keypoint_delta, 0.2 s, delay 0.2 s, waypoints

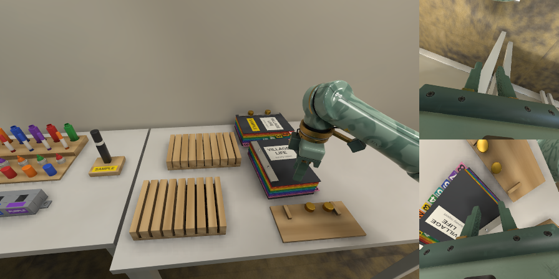R 245 375 350, 0 100 0, -37 0 -93, 34. L -190 674 84, 18 96 24, -97 21 -13, 28. Base. Head -12 37. Camera 1336, 0 61 80, 100 0 0

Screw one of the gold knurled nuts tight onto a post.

R521510474484501502515501495 L499501501 B500500500
